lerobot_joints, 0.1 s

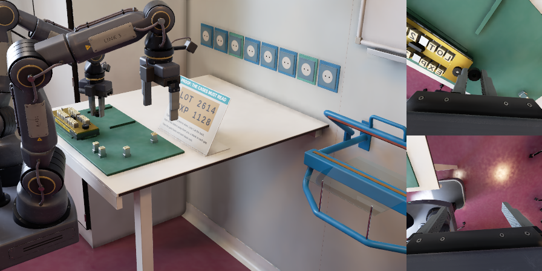R joints 27 -7 10 71 -19 109 -24, 295 -422 338, 0 0 -100, 0 -100 0, 110. L joints -42 18 -36 106 -10 63 43, 408 183 100, 0 0 -100, 51 -86 0, 25. Torso joints 510. Base. Camera -364 -1476 818, 55 73 -41, 80 -60 1
{"right_j1.pos": 26.8, "right_j2.pos": -6.9, "right_j3.pos": 9.7, "right_j4.pos": 71.3, "right_j5.pos": -18.9, "right_j6.pos": 108.5, "right_j7.pos": -24.3, "right_grip.pos": 100, "left_j1.pos": -42.1, "left_j2.pos": 17.9, "left_j3.pos": -35.6, "left_j4.pos": 105.8, "left_j5.pos": -10.5, "left_j6.pos": 62.7, "left_j7.pos": 43.2, "left_grip.pos": 23, "t1.pos": 510.2, "forward.pos": 0.0, "left.pos": 0.0, "turn_left.pos": 0.0}

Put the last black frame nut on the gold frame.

{"right_j1.pos": 26.8, "right_j2.pos": -6.9, "right_j3.pos": 9.7, "right_j4.pos": 71.3, "right_j5.pos": -18.9, "right_j6.pos": 108.5, "right_j7.pos": -24.3, "right_grip.pos": 100, "left_j1.pos": -42.0, "left_j2.pos": 14.9, "left_j3.pos": -42.4, "left_j4.pos": 107.0, "left_j5.pos": -11.1, "left_j6.pos": 62.6, "left_j7.pos": 62.3, "left_grip.pos": 14, "t1.pos": 510.2, "forward.pos": 0.0, "left.pos": 0.0, "turn_left.pos": 0.0}
